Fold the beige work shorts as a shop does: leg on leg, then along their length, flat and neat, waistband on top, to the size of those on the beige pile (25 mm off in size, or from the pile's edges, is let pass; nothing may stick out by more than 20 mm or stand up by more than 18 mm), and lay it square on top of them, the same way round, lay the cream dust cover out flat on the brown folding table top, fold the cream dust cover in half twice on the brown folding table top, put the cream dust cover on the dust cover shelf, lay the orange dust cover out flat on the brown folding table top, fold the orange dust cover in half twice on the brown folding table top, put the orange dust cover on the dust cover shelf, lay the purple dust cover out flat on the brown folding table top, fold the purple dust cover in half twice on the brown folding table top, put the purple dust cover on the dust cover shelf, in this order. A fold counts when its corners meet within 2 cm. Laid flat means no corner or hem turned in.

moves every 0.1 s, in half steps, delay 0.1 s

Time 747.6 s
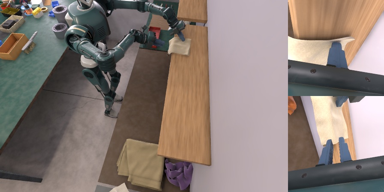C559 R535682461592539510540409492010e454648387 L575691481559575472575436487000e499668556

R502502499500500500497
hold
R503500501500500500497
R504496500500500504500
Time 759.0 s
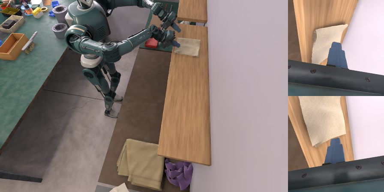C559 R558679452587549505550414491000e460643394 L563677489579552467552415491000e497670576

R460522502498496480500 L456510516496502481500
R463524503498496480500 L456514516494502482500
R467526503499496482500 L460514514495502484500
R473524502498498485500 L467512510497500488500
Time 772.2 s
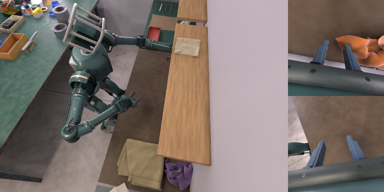C559 R488742391538565566587500450050e406703311 L586778497536593494517500598036e495728524

L512510497502514503500
L515512498502518503500
L513512499504518502500
L507516500504516502500
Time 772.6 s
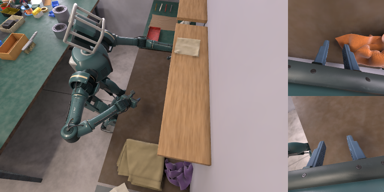C559 R488742391538565566587500450050e406703311 L588780496532594491528499596032e498726518

L504516500502512503500
L504516500502506503500
L502514499501504502500
L500510500
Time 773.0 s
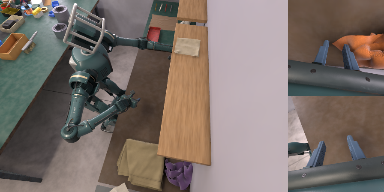C559 R488742391538565566587500450050e406703311 L589784496529595490536499593032e499725512

hold
hold
hold
L500502500
L500504500
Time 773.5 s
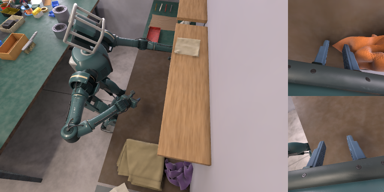C559 R488742391538565566587500450050e406703311 L589784496529595490536499593032e499725512

L500504500
L500504500
L500506500
L500506500
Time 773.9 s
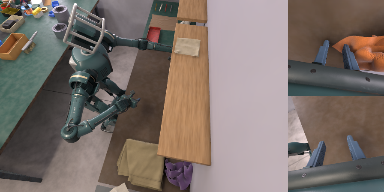C559 R488742391538565566587500450050e406703311 L589785496529595490536499593032e499725511

hold
hold
L500506500500500500496
L501506502
L501506502500500500496
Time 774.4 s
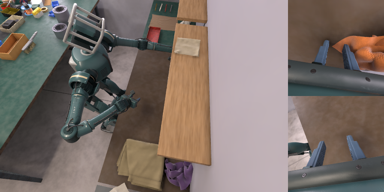C559 R488742391538565566587500450050e406703311 L590785497530595491536498593028e499725511

L501506502498500501496
L501506502499502503496
L501506502501502502496
L500506500500500500496
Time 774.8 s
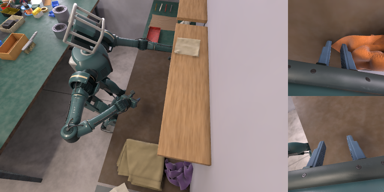C559 R488742391538565566587500450050e406703311 L590785497529595490537498593021e500724509

L498504501498500501496
L498504501498500501496
L499506503500500500496
L499506503500500500496
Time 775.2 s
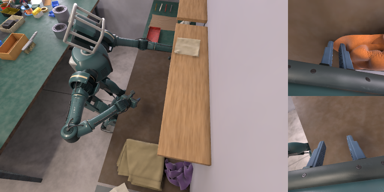C559 R488742391538565566587500450050e406703311 L590785498529595490537498593013e499724510

L499506503500500500497
L499506503499500503497
L499506503
L499506503500500500497
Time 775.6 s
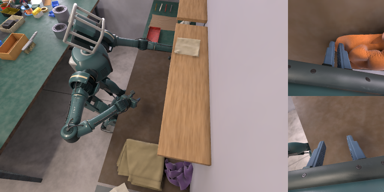C559 R488742391538565566587500450050e406703311 L590785498529595490537499593008e500723508

L500506504
hold
L500506504
hold
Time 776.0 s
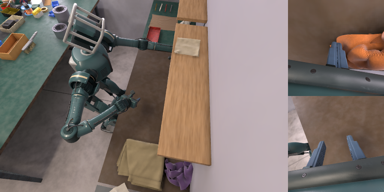C559 R488742391538564566587500450050e406703311 L590785498530595490537498593000e500723509

L501506506
hold
L501506506
hold
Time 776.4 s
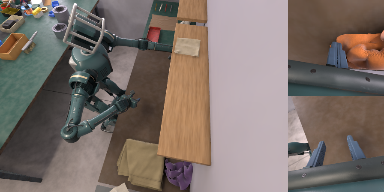C559 R488742391538564566587500450050e406703311 L591785499529595490537499593000e500723508

L501506506
hold
hold
hold
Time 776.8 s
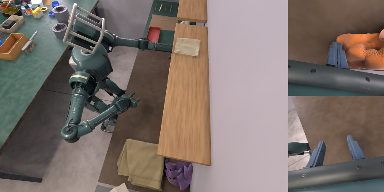C559 R488742391538564566587500450050e406703311 L591785499529595490537499593000e500722507

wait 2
L495506503
L489506504
L483506503
L480506502
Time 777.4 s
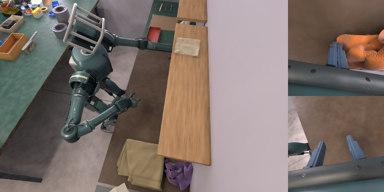C559 R488742391538565566587500450050e406703311 L589785499530595490537498593000e498726514

L480506502
L480506502
L482506501
L482506501
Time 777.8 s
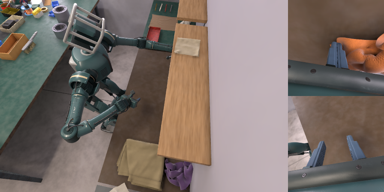C559 R488742391538564566587500450050e406703311 L586785499530595490537498593000e496729521

L479506500
L479508500
L482506501
L482506501
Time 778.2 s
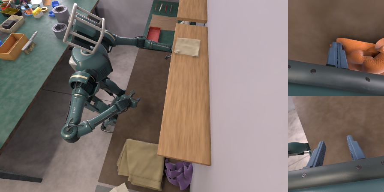C559 R488742391538564566587500450050e406703311 L582785499530595490537498593000e494732526

L482506501
L479506500
L479506500
L481506499
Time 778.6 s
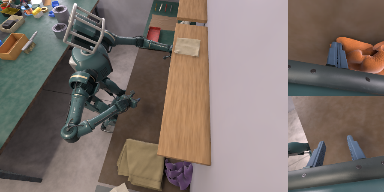C559 R488742391538564566587500450050e406703311 L579785499530595490537498593000e491733530

L482506501
L482506501
L482506501
L479506500
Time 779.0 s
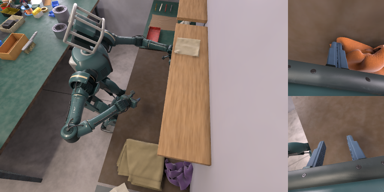C559 R488742391538565566587500450050e406703311 L575785499530595490537498593000e489734533

L479506500
L482506501
L482506501
L481506499
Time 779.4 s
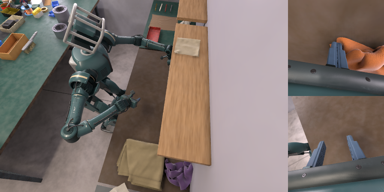C559 R488742391538565566587500450050e406703311 L572785499530595490537498593000e487735536

L479506500
L480506502
L482506501
L482506501
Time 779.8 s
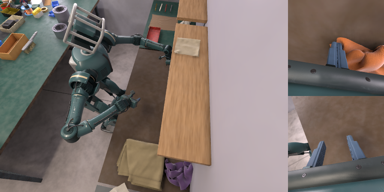C559 R488742391538565566587500450050e406703311 L568785499530595490537498593000e485736539

L487506501
hold
L496506500
hold
L500500500500500500500
L498498501502502503500
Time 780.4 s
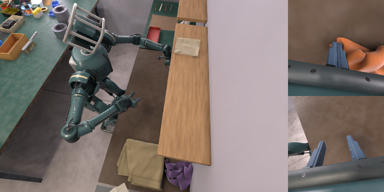C559 R488742391538565566587500450050e406703311 L567785499530595490537498593000e485736540

L496496500502504508500
L494490501503506510500
L494484501505508513500
L495482499506508515500
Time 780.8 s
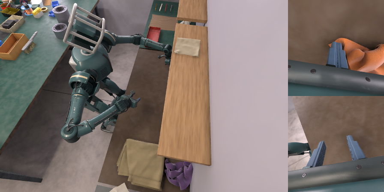C559 R488742391538565566587500450050e406703311 L566783499523597491541499591000e487734538

L494484494509510516500
L494484494509510516500
L496486493508508514500
L497490495506506510500
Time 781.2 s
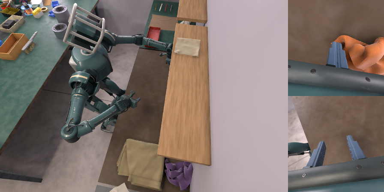C559 R488742391538565566587500450050e406703311 L565779498511599496547498588000e491731533

L497490495504506507500
hold
L499498498
hold
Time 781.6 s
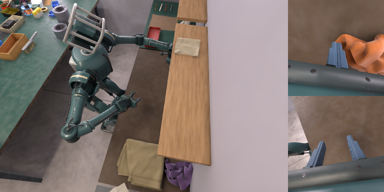C559 R488742391538565566587500450050e406703311 L564778497508600497549498587000e492730531

hold
L502502499501498502534
L503504498502494503500
L504506495502490503500
L506506494502488503500
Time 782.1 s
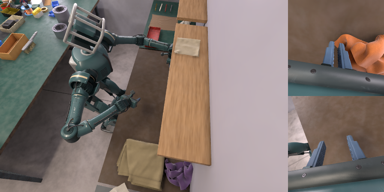C559 R488742391538565566587500450050e406703311 L565779496506600499546499589019e493729529

L506506494502488503500
L506506494502488503500
L506506494502488503500
L504506495502490503500
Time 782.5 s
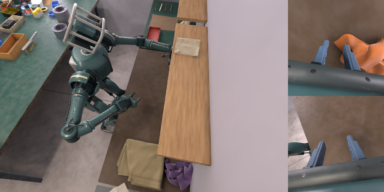C559 R488742391538565566587500450050e406703311 L566780495503600500537498593034e495729524

L502506496501492502500
L501504497501494502500
hold
hold
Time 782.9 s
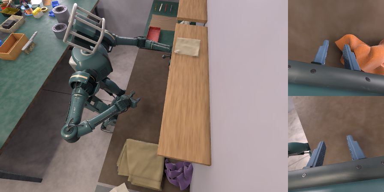C559 R488742391538565566587500450050e406703311 L567781495501600501533498594034e496729522

hold
L501502502
L501506502
L500510504
L500514504
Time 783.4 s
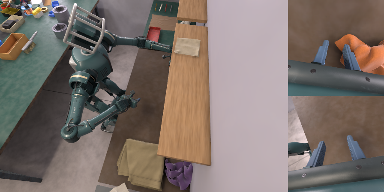C559 R488742391538565566587500450050e406703311 L567782495502600501533498594034e496729522

L500514504502500499500
L502512503
L502508503
L499504503
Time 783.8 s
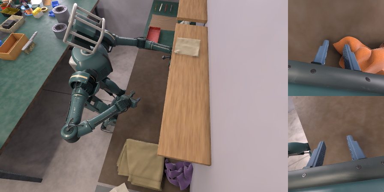C559 R488742391538565566587500450050e406703311 L567785496502600502533497594034e495730522

L498502501
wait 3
L500502500
L500504500
L500506500
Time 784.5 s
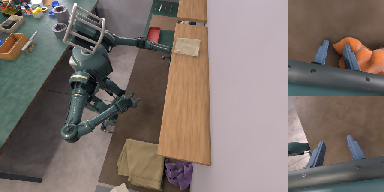C559 R488742391538565566587500450050e406703311 L567785496502600502533497594034e495730522

L500506500
L500508500
hold
hold
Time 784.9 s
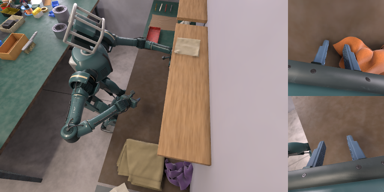C559 R488742391538564566587500450050e406702311 L567786496502600502533497594034e495730522

L500508500500500500497
L501508502
L502506503500500500497
hold
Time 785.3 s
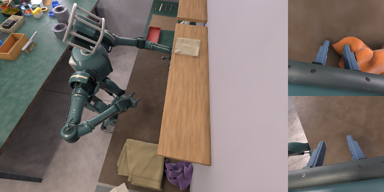C559 R488742391538564566587500450050e406703311 L567786496502600502533497594030e495730522

L501506502500500500497
L502506503
L501506502500502500497
L501506502
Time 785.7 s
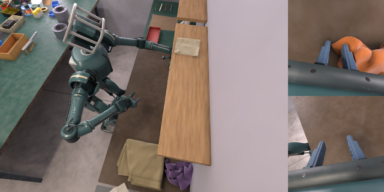C559 R488742391538564566587500450050e406703311 L567786497502600502534497594024e495730522

L501506502500500500497
hold
L501506502498500501497
hold
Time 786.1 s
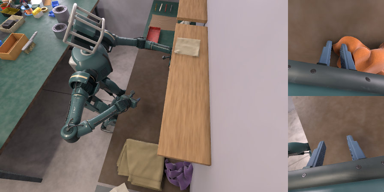C559 R488742391538564566587500450050e406703311 L567786498502600502533497594018e495730522

L500506500498500501497
L501506502500500500500
L501506502500500500497
hold
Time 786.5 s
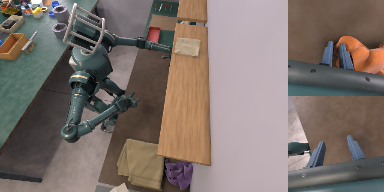C559 R488742391538564566587500450050e406703311 L568786498502600503533497594013e495730522

L501508502498500501497
hold
L500506500500500500497
L501506502
